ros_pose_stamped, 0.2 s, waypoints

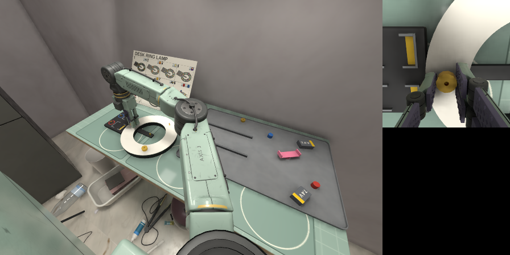R 572 556 48, 0 0 -100, -1 -100 0, 23. Base. Head 28 43. Camera 229 39 520, 64 35 -68, 47 -88 0
pose: {position: {x: 0.5721, y: 0.5565, z: 0.0480}, orientation: {x: 1.000, y: -0.006, z: -0.002, w: 0.000}}
gripper: {position: 0.0227}
base: {forward: 0.0000, left: 0.0000, turn_left: 0.000}
head: {pan: 0.495, tilt: 0.750}

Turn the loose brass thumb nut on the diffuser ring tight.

pose: {position: {x: 0.5723, y: 0.5567, z: 0.0481}, orientation: {x: 0.986, y: -0.167, z: -0.002, w: 0.000}}
gripper: {position: 0.0123}
